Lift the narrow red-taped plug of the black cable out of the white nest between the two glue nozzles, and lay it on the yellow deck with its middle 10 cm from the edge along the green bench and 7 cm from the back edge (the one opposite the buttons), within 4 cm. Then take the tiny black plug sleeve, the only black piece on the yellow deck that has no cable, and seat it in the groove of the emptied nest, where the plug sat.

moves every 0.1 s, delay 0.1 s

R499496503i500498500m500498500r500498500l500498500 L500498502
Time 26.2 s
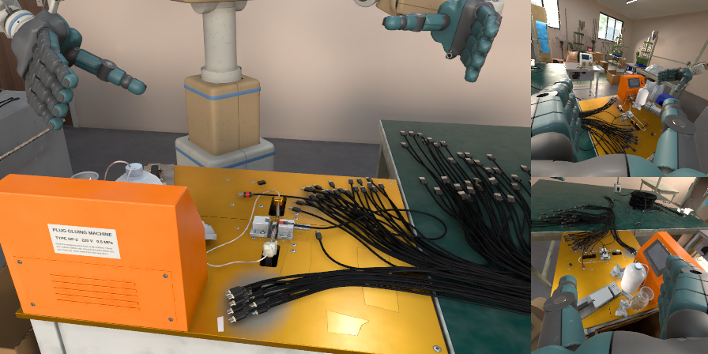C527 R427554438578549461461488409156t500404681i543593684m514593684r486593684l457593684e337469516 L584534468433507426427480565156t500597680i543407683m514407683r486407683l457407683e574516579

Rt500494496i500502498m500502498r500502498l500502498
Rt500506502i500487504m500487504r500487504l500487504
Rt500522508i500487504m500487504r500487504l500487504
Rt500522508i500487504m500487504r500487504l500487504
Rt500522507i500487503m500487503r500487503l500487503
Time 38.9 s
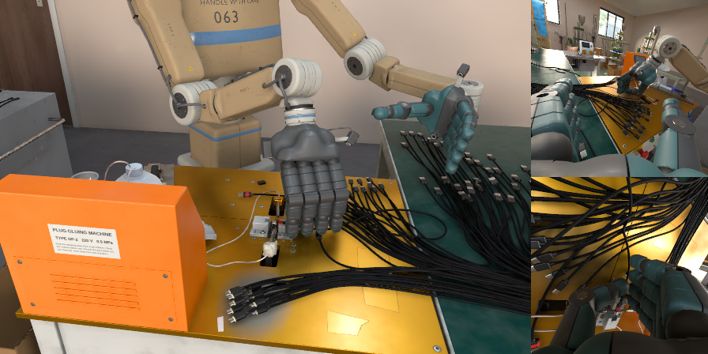C527 R522611423510591461523460411000t500503671i543527685m514527685r486527685l457527685e457579502 L584583468433507426427479565156t500597680i543407683m514407683r486407683l457407683e574567581

Ri500495499m500495499r500495499l500495499
Ri500495499m500495499r500495499l500495499
Ri500495499m500495499r500495499l500495499
hold
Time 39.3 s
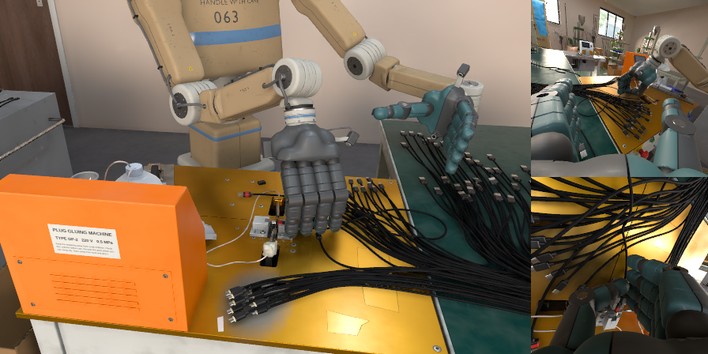C527 R522611423510591461523459412000t500503671i543522685m514522685r486522685l457522685e457578502 L584583468433507426427479565156t500597680i543407683m514407683r486407683l457407683e574567581

R499497502i500496500m500496500r500496500l500496500
R499491502i500496500m500496500r500496500l500496500
R500482502
R500476502i500494499m500494499r500494499l500494499
R500476501i500494498m500494498r500494498l500494498
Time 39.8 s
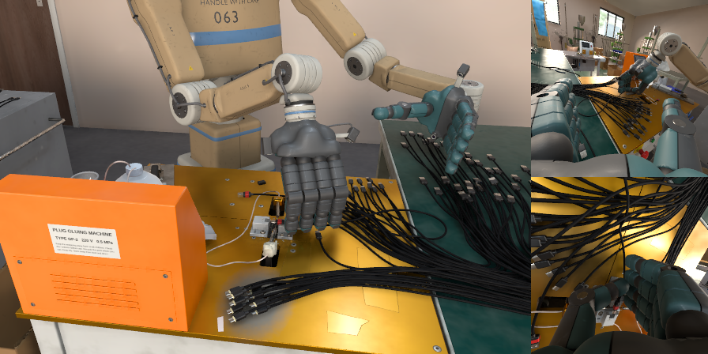C527 R522606423510591461523460412000t500503671i543519685m514519685r486519685l457519685e458577501 L584583468433507426427480565156t500597680i543407683m514407683r486407683l457407683e574567581

R500484500i500496499m500496499r500496499l500496499
hold
Ri500498499m500498499r500498499l500498499
hold
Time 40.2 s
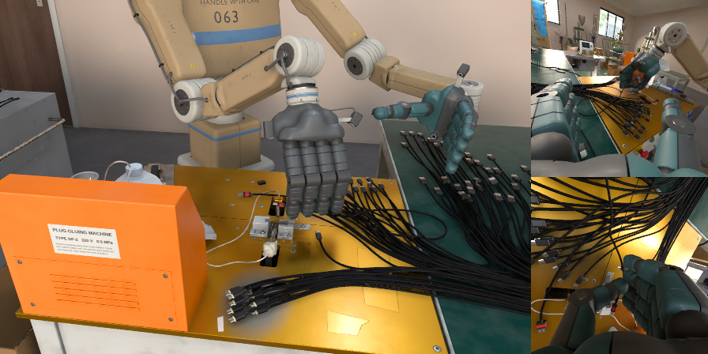C527 R523601423510592461523460411000t500502672i543517684m514517684r486517684l457517684e459576499 L585583468433507426427479565156t500597680i543407683m514407683r486407683l457407683e574567581

hold
hold
hold
hold
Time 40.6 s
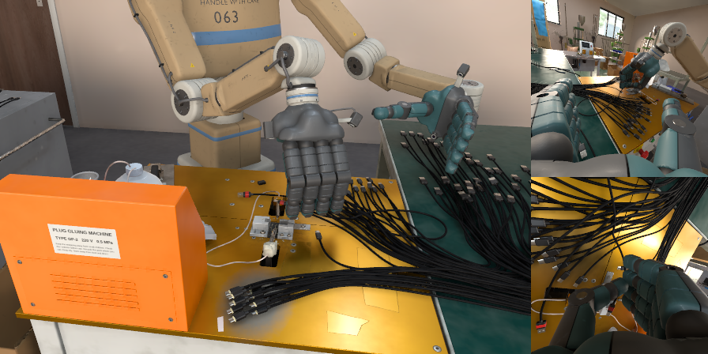C527 R523601423510591461523460411000t500502672i543517684m514517684r486517684l457517684e459576499 L584583468433507426427479565156t500597680i543407683m514407683r486407683l457407683e574567581

hold
hold
R504496491498500498500
R511494480496500497500
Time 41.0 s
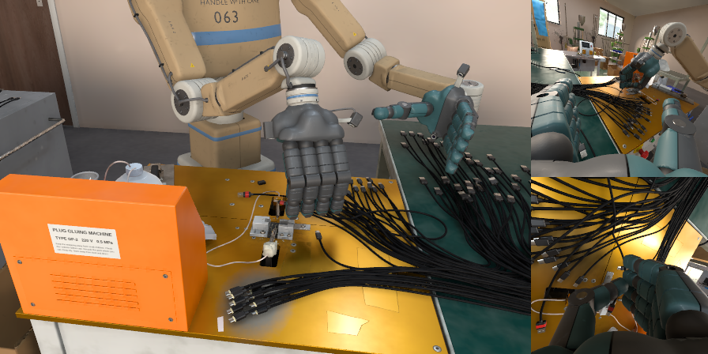C527 R523601423510591461523459412000t500502672i543517684m514517684r486517684l457517684e459576498 L584583468433507426427479565156t500597680i543407683m514407683r486407683l457407683e574567581

R518491470495500495500
R522490465494499494500
R523489461493499493500
R524490460492499492500
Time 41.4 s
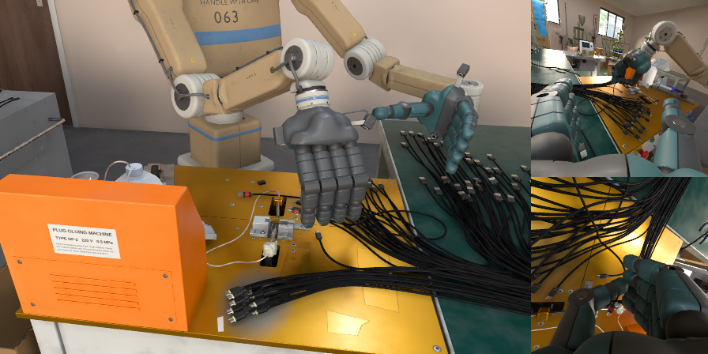C527 R531598409516587454520451415000t500502672i543517684m514517684r486517684l457517684e462568490 L585583468433507426426479565156t500597680i543407683m514407683r486407683l457407683e574567581

R525492458491500492500
R526496458491499492500
R526499458492499492500
R524501459492499492500
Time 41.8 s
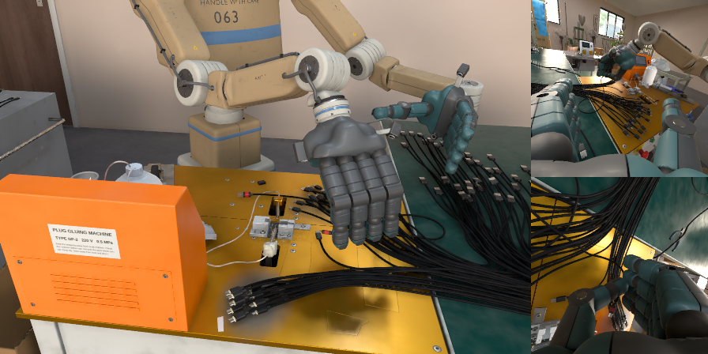C527 R543597390525580445516440421000t500502672i543517684m514517684r486517684l457517684e467557482 L584583468433507426426480565156t500597680i543407683m514407683r486407683l457407683e574567581

R519504468493499493500
R514506477494500495500
R509508484495500496500
R504511492
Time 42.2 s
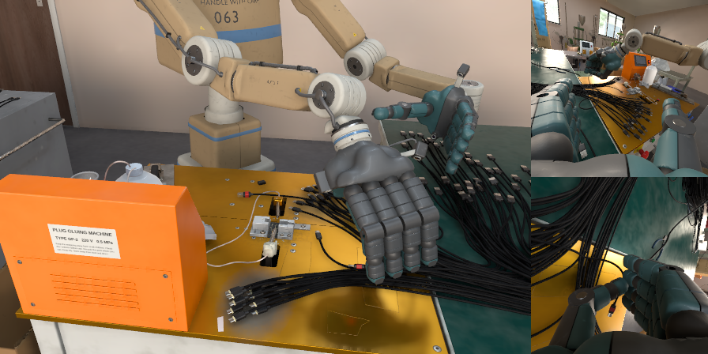C527 R551600376531573439511433426000t500502672i543517684m514517684r486517684l457517684e474544477 L584583468433507426426480565156t500597680i543407683m514407683r486407683l457407683e574567581

R498513500
R496507504
hold
hold
